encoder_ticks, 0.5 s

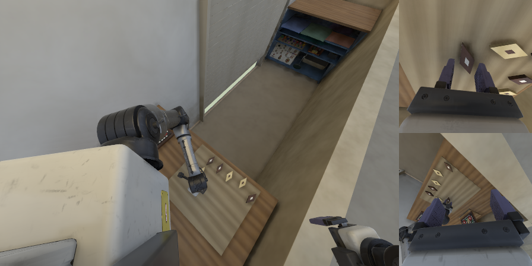R joints 84 29 -79 107 88 -99 78, 480 -80 1244, 0 0 -100, 0 -100 0, 94. L joints 14 42 -82 124 19 -84 33, 174 146 870, 0 0 -100, 75 66 0, 44. Torso joints 537. Base. Camera 170 63 1668, 8 46 -88, 99 -16 0
3007,2376,1146,3270,3044,921,2934,94,2204,2523,1120,3455,2268,1087,2423,44,537,0,0,2048

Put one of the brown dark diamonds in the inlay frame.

3007,2376,1146,3270,3044,921,2934,94,2197,2525,1124,3432,2266,1116,2424,44,537,0,0,2048
